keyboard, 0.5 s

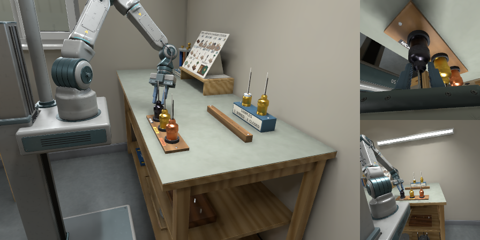R -86 332 994, -16 87 -47, 95 0 -31, 30. Base. Camera 432, 1 39 92, 100 -2 0

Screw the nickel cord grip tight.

> f3 w1 q26 x16
